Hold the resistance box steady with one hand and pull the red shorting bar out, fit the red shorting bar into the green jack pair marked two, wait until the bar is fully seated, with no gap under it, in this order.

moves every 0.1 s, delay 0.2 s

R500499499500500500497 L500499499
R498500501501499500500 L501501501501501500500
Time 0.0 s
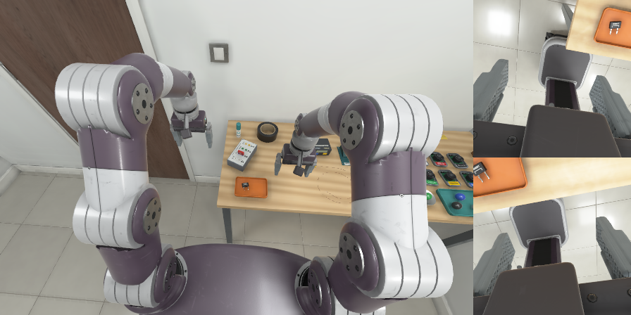C553 R548654347500600501600500493094e548549296 L464636363499600499600501493094e458543303

R496502505502497501494 L503504503501504499493
R492505511504494502500 L506509507502507498500
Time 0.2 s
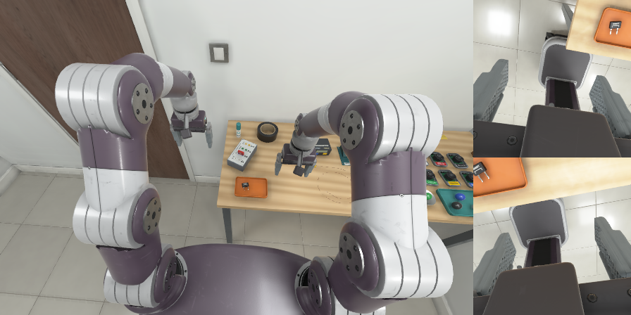C553 R548654347500600501600500493091e548549296 L464636363499600499600501493094e458543303

R489508518506491503491 L509513512504510497494
R485510523508489504500 L511516516505513496500
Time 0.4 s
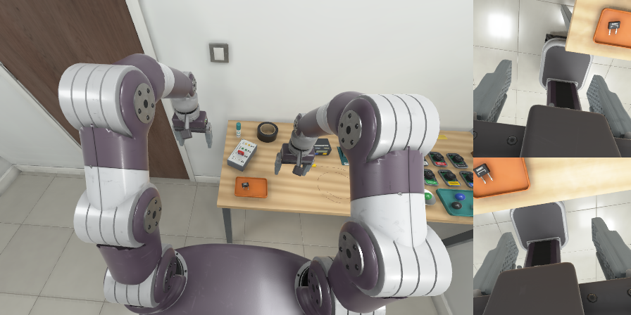C553 R546655350498600504600502498085e548550297 L465638365501600501599499487087e458544305

R483511526509488505492 L512519518506516495494
R482511527510487506500 L512520519506517495500
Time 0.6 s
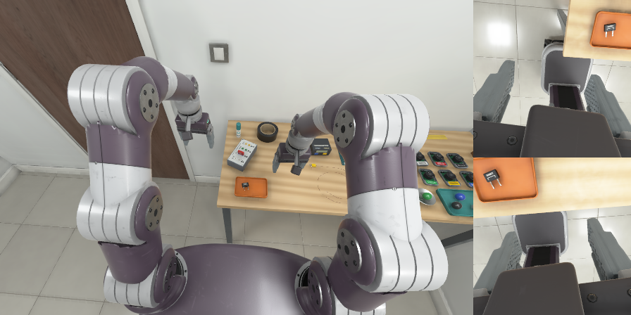C553 R543658355495599509600505506076e547552300 L468642368504600504597497477081e459546308

R482511526510486506491 L513520519506516495494
R482512526510486505500 L514521518506516495500
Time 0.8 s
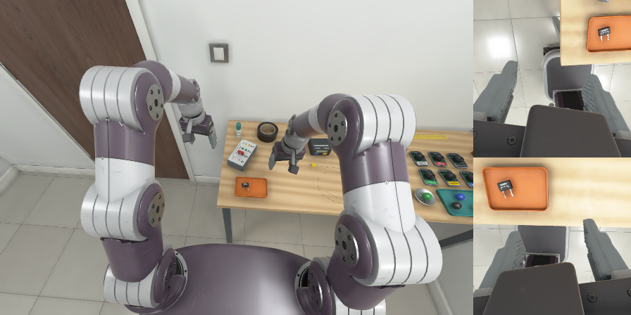C553 R539660361490598515598508516068e547555303 L470646373509599507593494465075e459549311

R481512527510486505492 L513521518506516495494
R481512527510486506500 L513521518507517494500
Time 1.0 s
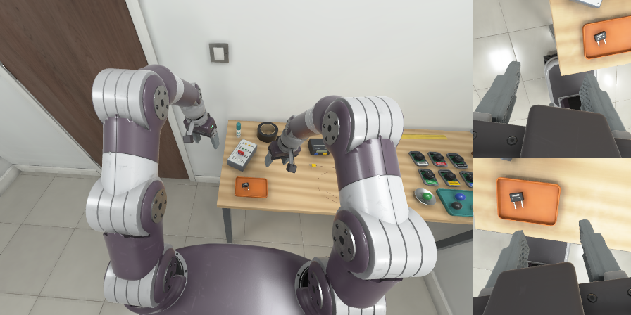C553 R535663367484597520596510527059e546559306 L474651377513599509588493453069e460553315

R481512526510486506491 L513521518507517494493
R481513525510487506500 L513521517506516495500
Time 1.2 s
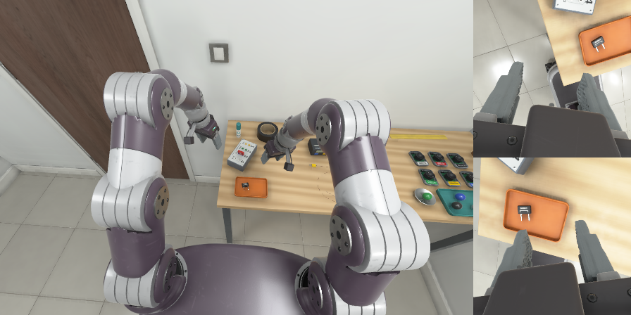C553 R531666373478594525592511538051e546563309 L476656381519598511581491442063e460557319

R481514525510487506492 L513521517506516495494
R482514525511486505500 L514522516507517495500
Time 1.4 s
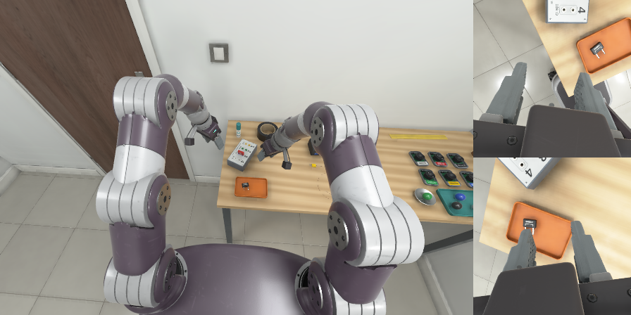C553 R526669379472592528587512548042e545568312 L479661385524596512573491432056e460561323

R482514524511486505494 L514522515507517495496
R481515523510486506500 L513522515506516494500
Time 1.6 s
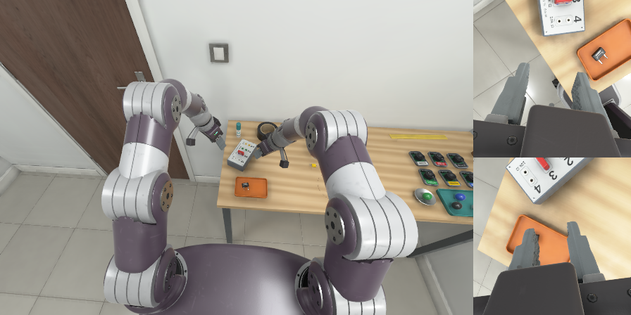C553 R522673384465588532581511558034e545574315 L482666388529595513563491423050e460567327

R482515523510487506500 L513523514506516494500
R482516521510487506500 L512523513507516495500
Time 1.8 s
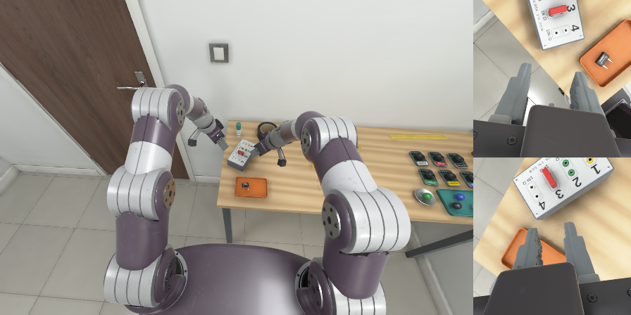C553 R519675388460586533576510565028e545578317 L485670391533594513555492417046e460570329

R483517518510488506500 L511522511506515495500
R486516515509489505500 L510519508505513495500
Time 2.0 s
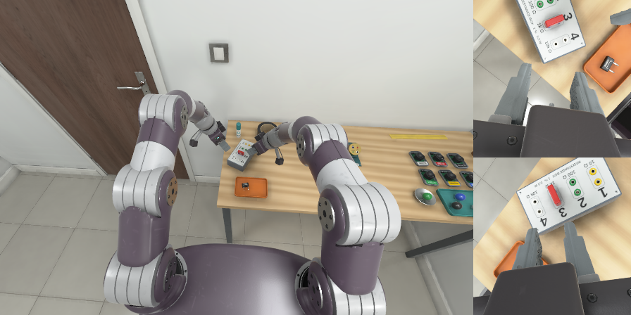C553 R514680394452580535566508574028e545589321 L488677395539591512542494409046e460579334

R488514512507490504500 L508517506505511496500
R491512508506492503500 L506515504505510497500
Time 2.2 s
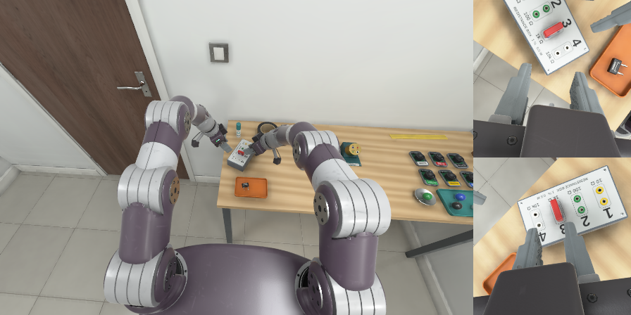C553 R512683397447577535561506579028e545593322 L490681396543590511534495406046e460583335

R493510506506494503500 L505512502504508497500
R495508503504496503500 L504508501502505498500
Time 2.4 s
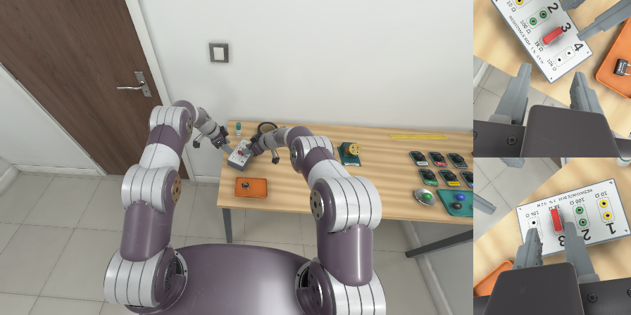C553 R509687400442574535554503584028e545602324 L492685398546588510524498403046e460590338

R497506501503497502500 L502505500501503499500
R499503500 L501502499501502499500
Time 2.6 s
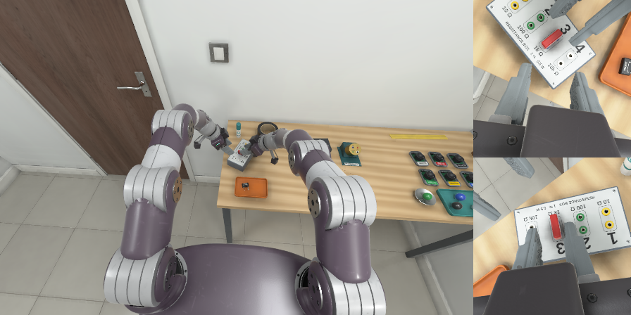C553 R508689401440572535551501586028e545605325 L493687398548587509520499402046e460592338

R500500499 L501500499
hold
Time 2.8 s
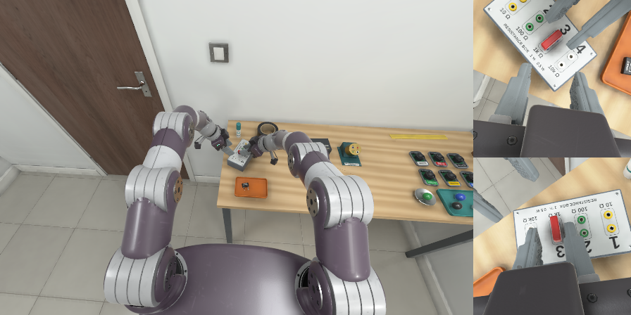C553 R507690402439571535550500587028e545608325 L493688398549587508518499402046e460594339

hold
hold
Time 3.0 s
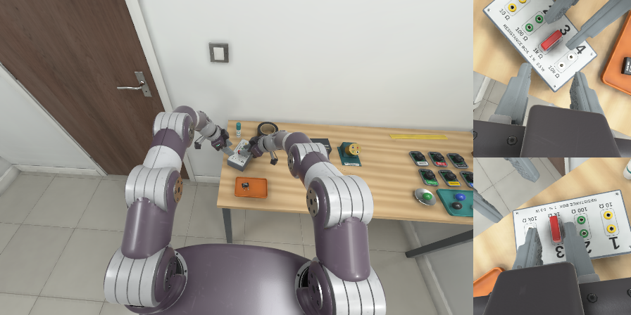C553 R507690402439571535550500587028e545608325 L493688398549587509518499402046e460594339

hold
hold
R500498498 L500498498
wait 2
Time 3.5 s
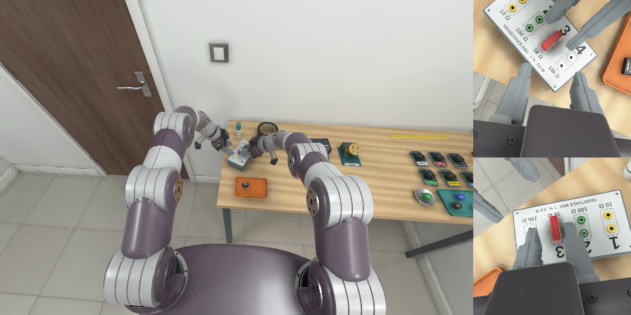C553 R507690402439571535550500587028e545608325 L493688398549587509518500402046e460594339

hold
R500499500 L502502498
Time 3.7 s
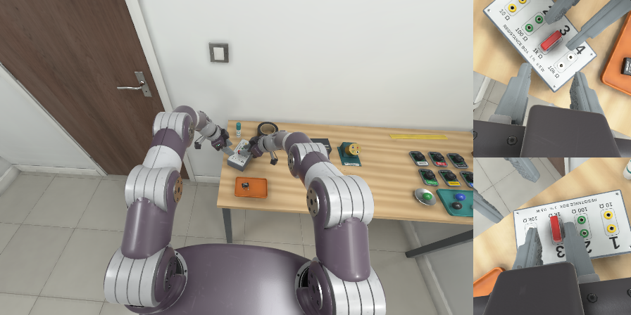C553 R507690401439571535550500587028e545608325 L493688398549587509518500402046e460594339

R499500501 L504505498
R498502502 L506508498
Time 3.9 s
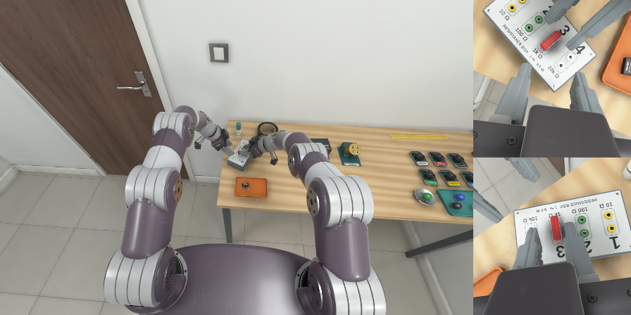C553 R507690402439571535550500587028e545608325 L493689398549587509518500402046e460594339

R497503502501499500500 L508512498
R496504502 L508514498501500501500
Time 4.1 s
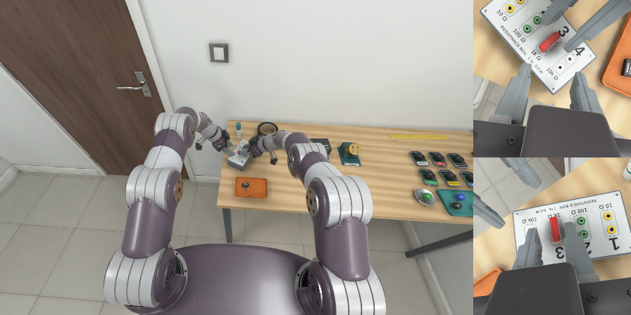C553 R507690402439571535550500587028e545608325 L494690398549587509518500402046e460595339

R496505502 L508514498
R496504502 L507513498
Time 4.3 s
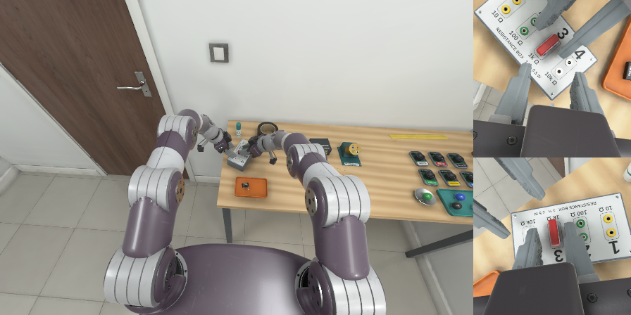C553 R506691403438571535549500587028e545610326 L496693398549587509518500402046e462597340

R497505501 L505511499
R497505501 L503509499
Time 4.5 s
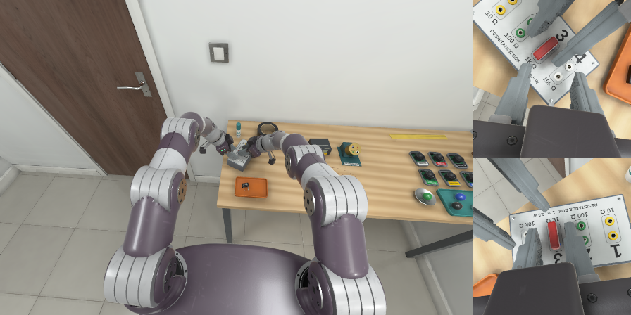C553 R505693404438571535549500587028e544612327 L498697398548587509518500402046e463601340

R497504501501499500500 L502505500501499500500
R498503500 L501505498
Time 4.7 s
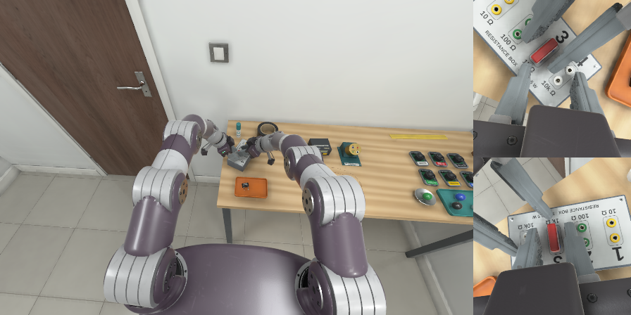C553 R504694404438570535549500587028e544614327 L499699398548587509518500402046e464603340

R498502500 L500505497
R499501500 L500508497
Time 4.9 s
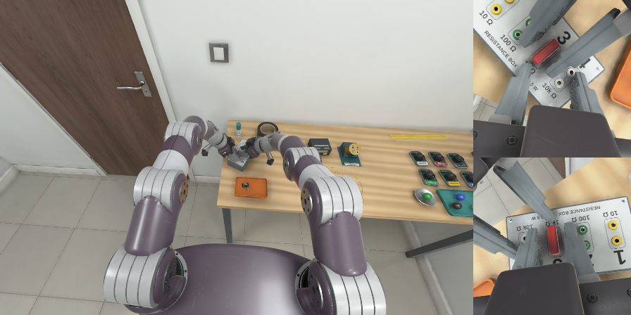C553 R504695405438570535548499588028e544615327 L499700398548587510519501402046e464603340

R500501500500500500472 L500510496
R500501501 L500512496
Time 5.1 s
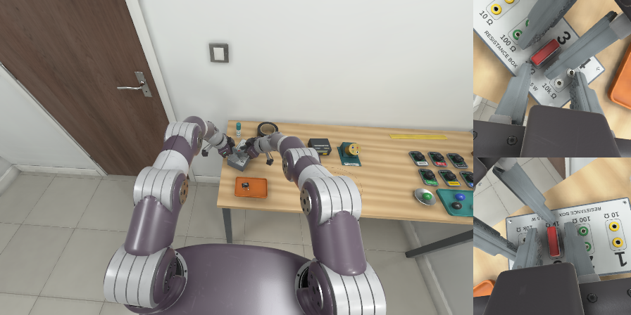C553 R503696405438570535548499588028e543616328 L499700398549587510519501402046e464604341

L500514496
hold
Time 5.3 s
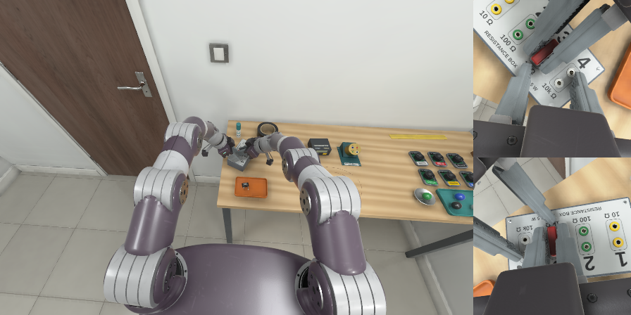C553 R504696406438570535548499588009e543616328 L499700399549587510519501402046e464604341

hold
R500498501 L500513496
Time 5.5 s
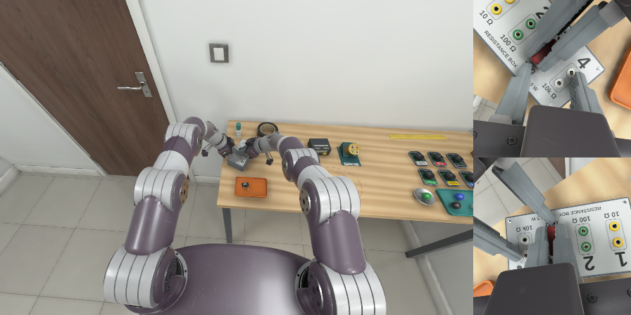C553 R504696406438570535548499588009e543617329 L499700399549586510519501402046e464605342

R500495501 L500512496
R500491501
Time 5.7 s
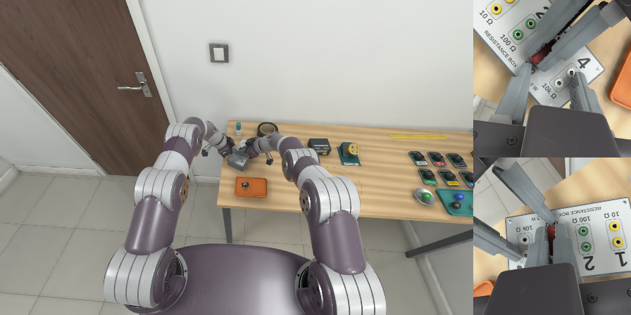C553 R504696406438570535548499588009e543617329 L499700399549586510519500402046e464605342

R500487501
R500482501
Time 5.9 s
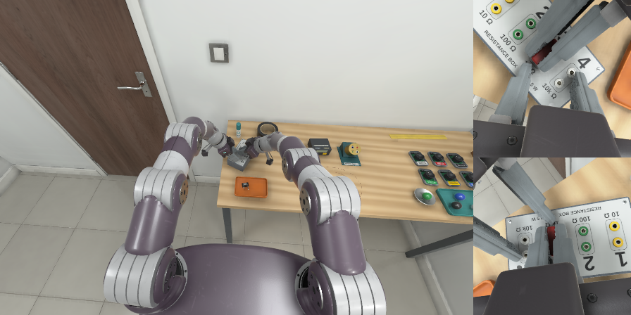C553 R504695405438571535548499588009e543616328 L499700398549586510519500402046e464604341

R500480501 L500512496
R500484500
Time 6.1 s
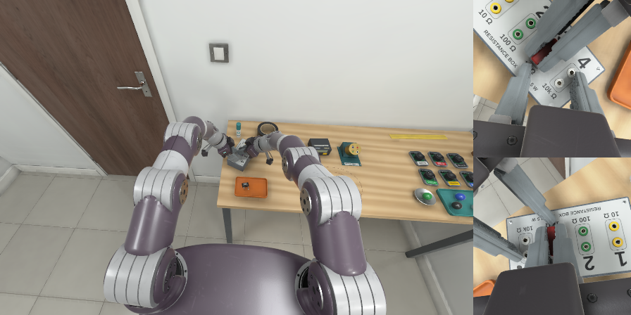C553 R503694405439571534548499588009e543615328 L499700398549586510519500402046e464604341

R500493498 L500511495
R500495500 L500509496
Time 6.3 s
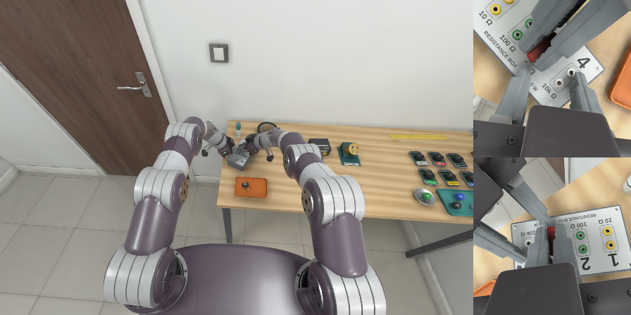C553 R503689406438570535548499588009e543611328 L499700399549586510519501402046e463605341

R500496500 L500505497
L500501497
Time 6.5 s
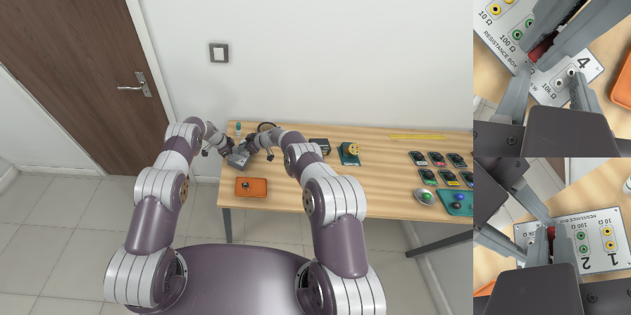C553 R503688406438570535548499588009e543610328 L499700399549586510519501402046e463604341

L499495498
L493483496
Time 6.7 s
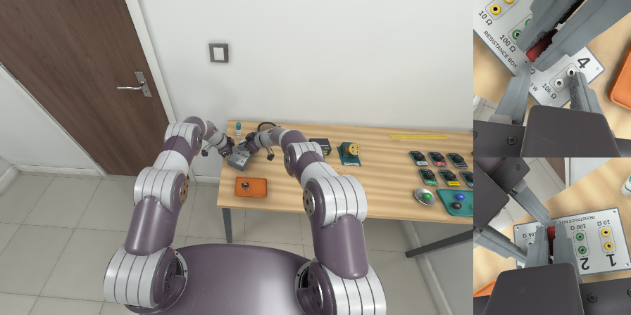C553 R503687406438570535548499588009e543609327 L499700398549587510519500402046e464604341

L485472495
L476467494
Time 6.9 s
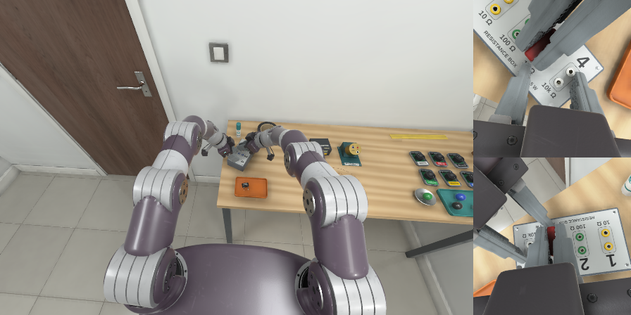C554 R503687405438570535548499588009e543609326 L498697397549587510519501402046e463600339

L471468493
R501500500 L474476493
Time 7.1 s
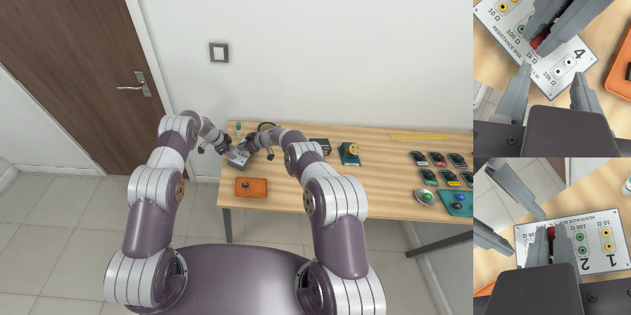C553 R503687405438570535548499588009e543609327 L494692397548587511519501402046e462597339

R502500503 L481484495
R504500506 L490492497
